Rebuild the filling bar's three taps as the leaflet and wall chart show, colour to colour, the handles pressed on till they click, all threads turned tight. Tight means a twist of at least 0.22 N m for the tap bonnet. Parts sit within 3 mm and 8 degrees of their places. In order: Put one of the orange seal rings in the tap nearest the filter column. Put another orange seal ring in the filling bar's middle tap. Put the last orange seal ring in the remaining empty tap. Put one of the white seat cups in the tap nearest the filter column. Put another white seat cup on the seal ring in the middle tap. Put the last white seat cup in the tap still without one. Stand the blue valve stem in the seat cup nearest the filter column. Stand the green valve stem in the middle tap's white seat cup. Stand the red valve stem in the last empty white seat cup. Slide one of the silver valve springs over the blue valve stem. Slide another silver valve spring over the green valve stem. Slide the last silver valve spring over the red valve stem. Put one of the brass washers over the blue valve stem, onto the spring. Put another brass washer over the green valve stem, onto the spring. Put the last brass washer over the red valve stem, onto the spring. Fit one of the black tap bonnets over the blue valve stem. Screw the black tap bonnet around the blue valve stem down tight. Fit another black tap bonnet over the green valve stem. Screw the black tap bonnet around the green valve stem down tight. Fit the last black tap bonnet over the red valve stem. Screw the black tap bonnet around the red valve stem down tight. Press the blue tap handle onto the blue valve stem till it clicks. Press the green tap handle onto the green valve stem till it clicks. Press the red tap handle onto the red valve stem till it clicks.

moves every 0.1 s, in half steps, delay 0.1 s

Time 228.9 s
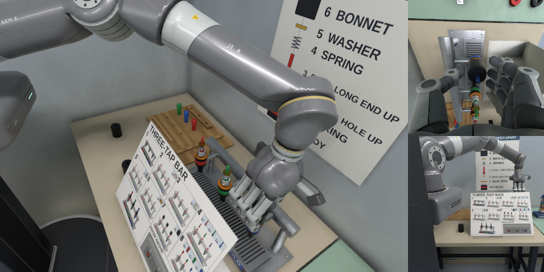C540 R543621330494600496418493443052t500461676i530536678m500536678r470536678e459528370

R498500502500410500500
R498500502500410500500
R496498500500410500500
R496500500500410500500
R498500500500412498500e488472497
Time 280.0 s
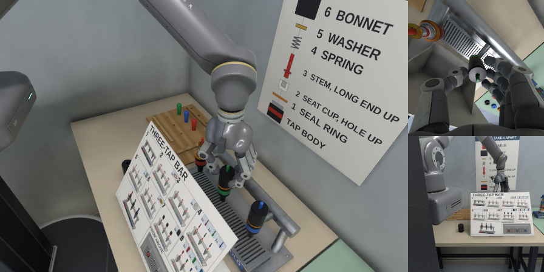C540 R524621357507600497593493463038t500470675i530526678m500532679r470526678e441497382

R500498500502504500500t500518494i500493498
R502498500500530500500t500518494i500494499m500482496r500493499
R504498502500560500500i500495499m500481495
R504498502500580500500t500518494m500480496r500496500
R504498500500590500500t500518494m500479495
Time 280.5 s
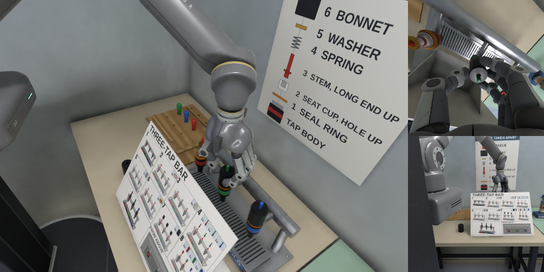C540 R524621358506600496581493442035t500474674i530516675m500533678r470516675e441498385

R504498500500594500500t500519494i500498500r500498500
R506498498500594500500t500519493m500478494
R504498496500594500500t500520493i500497500m500477494r500498500
R504500496500594500500
R504500494500594500500t500518494i500499500
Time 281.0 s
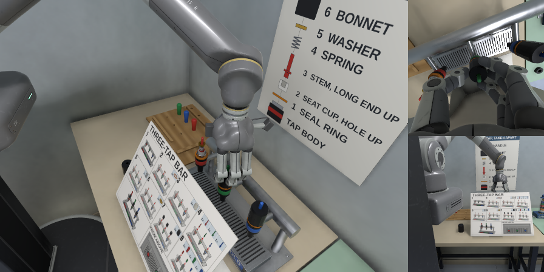C540 R525621359501600493507493400035t500475675i530514675m500533679r470513675e443504394

R502500494498596500500m500478495r500501500
R502500494500594500500t500517494i500501500m500479495r500502500
R499500492500596500500t500516494m500480495
R497500492500598502500t500515495
R497500492500598502500i500501500m500481495
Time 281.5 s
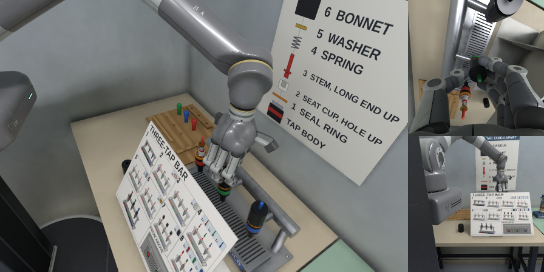C540 R526621358496600495426493433035t500474675i530513675m500532679r470514675e446511397

R495500492500598500500
R495500492500600500500
R495500492500602502500
R494500494500602502500
R494500494500602500500
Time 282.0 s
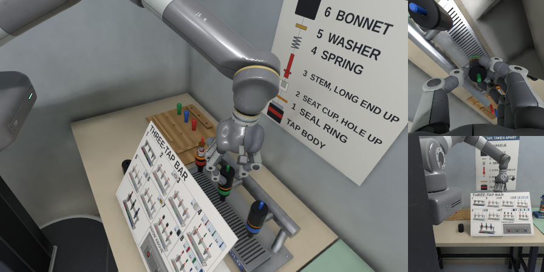C540 R526621357493600501403493522035t500473676i530514675m500532679r470515675e448514396

R492500497500604500500
R492500497500606502500
R492500499500606502500
R492500501500608500500
R494500502500608500500
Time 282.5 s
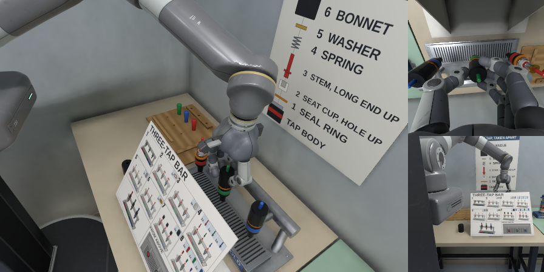C540 R525621356497600506466493594035t500474676i530514675m500532679r470515675e448514398

R494500502500608500500
R496502502500606500500
R498500504502598500500
R498500504502584500500
R502500502500552500500
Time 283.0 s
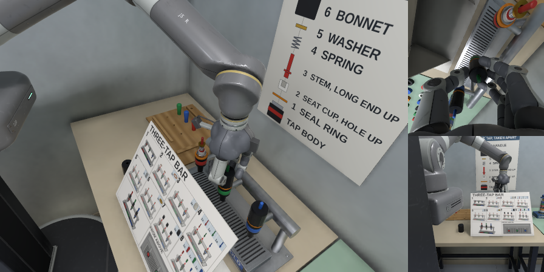C540 R524622357504600506560493580035t500474676i530514675m500533679r470515675e446514403

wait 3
Rt500507498m500490498
Rt500501500m500499500
Rt500498500i500502500m500501500r500502500
Rt500497500i500503500m500503500r500503500
Rt500497499i500505500m500504499r500505500
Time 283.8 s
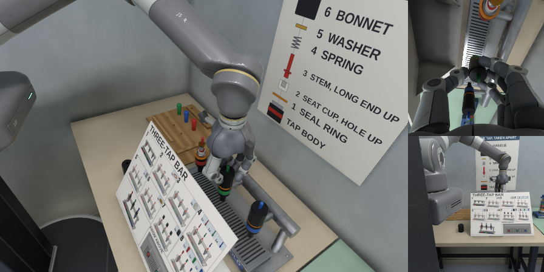C540 R524621357505600505576493564038t500473676i530515675m500534680r470515675e445514404

Rt500493499i500513501m500507499r500512501
Rt500488500i500517502r500516502
Rt500491500i500515502m500502499r500515502
Rt500495501i500510502m500497500r500510502
Rt500499500
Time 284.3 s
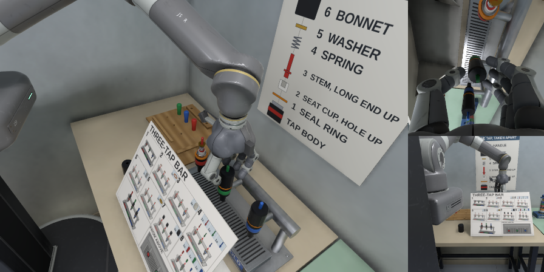C540 R524622357505600505576493564055t500462676i530531677m500540679r470531677e445514404

Rm500497500
hold
Ri500501500r500501500
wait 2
R500500500500470500500
R500500500500436500500
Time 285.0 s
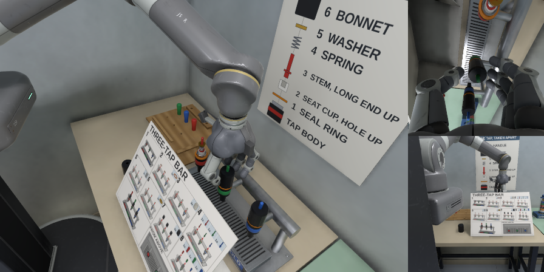C540 R524622357505600505574493567052t500461676i530536678m500537678r470536678e445514404

R502500498500414500500
R504498498500402500500
R504498500500398500500
R504500500500398500500
R502500500500398500500
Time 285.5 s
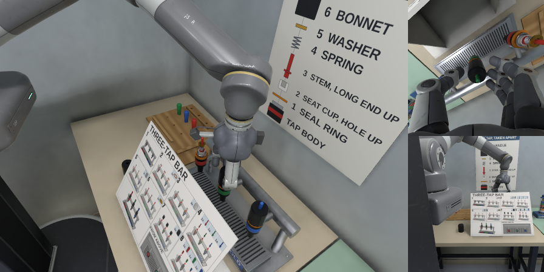C540 R525621357499600507495493600052t500461676i530536678m500537678r470536678e447514399

R502500502500398500500
R502500502500398500500
R502500502500400500500
R502500502500406500500
R502498502500420500500
